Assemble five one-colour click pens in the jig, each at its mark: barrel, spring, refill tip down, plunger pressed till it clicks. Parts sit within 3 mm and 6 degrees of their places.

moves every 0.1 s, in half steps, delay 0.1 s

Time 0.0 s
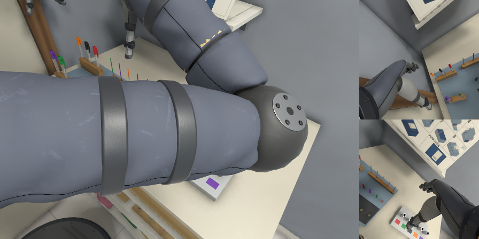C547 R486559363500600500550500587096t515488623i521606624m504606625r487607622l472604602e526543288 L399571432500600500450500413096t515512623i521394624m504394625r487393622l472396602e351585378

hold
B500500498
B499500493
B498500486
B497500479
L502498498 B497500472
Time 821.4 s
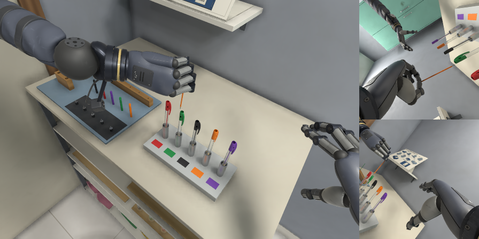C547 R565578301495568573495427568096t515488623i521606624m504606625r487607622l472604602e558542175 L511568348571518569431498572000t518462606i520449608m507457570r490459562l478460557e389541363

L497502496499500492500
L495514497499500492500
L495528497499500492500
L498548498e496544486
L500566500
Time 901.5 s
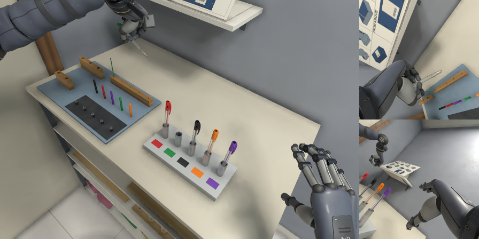C547 R565594303493542590496409542096t515488623i521606624m504606625r487607622l472604602e551566181 L470579402467592520445498417000t518464606i519446608m507456564r490458558l478459552e399563356

L466516543488468488500
L466516543488470488500
L466516543486470488500
L466516543486468486500
L466518543486468486500
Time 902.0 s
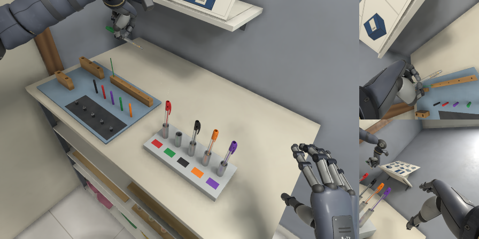C547 R565594303493542590496409542096t515488623i521606624m504606625r487607622l472604602e551566181 L461584413475597499471491405000t518464606i519446608m507456564r490458558l478459552e398563356

L464518544486470488500
L464516544486470488500
L466516543488468488500
L466518543488468488500
L464518542486470488500
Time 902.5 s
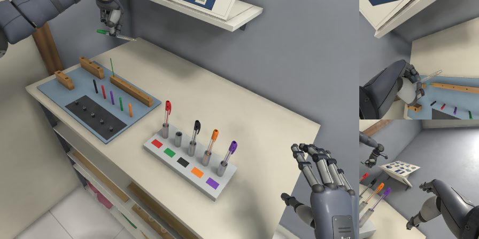C547 R565594303493542590496409542096t515488623i521606624m504606625r487607622l472604602e551566181 L452588424490598480498480402000t518464606i519446608m507456564r490458558l478459552e400561357

L464516542486470488500
L467518537488468488500
L472518530488470488500
L477518526488470488500
L481524521488472488500
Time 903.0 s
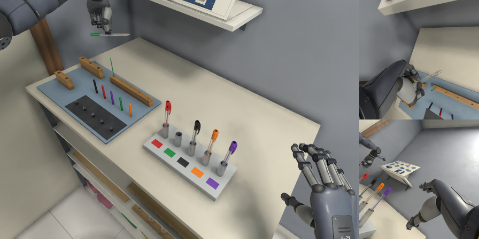C547 R565594303493542590496409542096t515488623i521606624m504606625r487607622l472604602e551566181 L444593434509594468522466408000t518464606i519446608m507456564r490458558l478459552e404556359

L479550525493482493500
L476580528498492498500
L483592519
L493586509
L500566502
